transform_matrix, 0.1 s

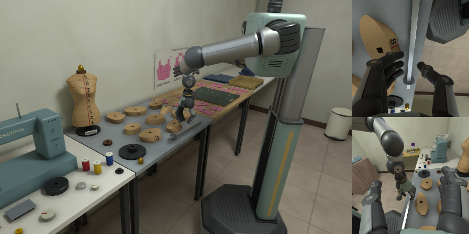R 432 -236 334, 31 94 -16, 94 -33 -12, 126, tips 0 -75 145, 23 74 147, 0 74 147, -23 74 147. L 423 -72 87, 2 5 -100, -84 55 1, 29, tips 0 24 145, 23 -22 147, 0 -22 147, -23 -22 147. Base. Camera 453 1197 674, 2 -91 -41, -100 -4 5
right matrix: 0.165 0.937 0.309 0.432 0.112 -0.329 0.938 -0.236 0.980 -0.120 -0.159 0.334; gripper: 0.126; thumb: 0.000 -0.075 0.145; index: 0.023 0.074 0.147; middle: 0.000 0.074 0.147; ring: -0.023 0.074 0.147
left matrix: -0.545 -0.838 0.024 0.423 -0.837 0.545 0.053 -0.072 -0.057 0.009 -0.998 0.087; gripper: 0.029; thumb: 0.000 0.024 0.145; index: 0.023 -0.022 0.147; middle: 0.000 -0.022 0.147; ring: -0.023 -0.022 0.147
base: 0.000 0.000 0.000

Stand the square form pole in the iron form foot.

right matrix: 0.164 0.937 0.309 0.432 0.113 -0.329 0.938 -0.237 0.980 -0.119 -0.159 0.334
left matrix: -0.546 -0.837 0.024 0.422 -0.836 0.546 0.053 -0.072 -0.058 0.009 -0.998 0.079
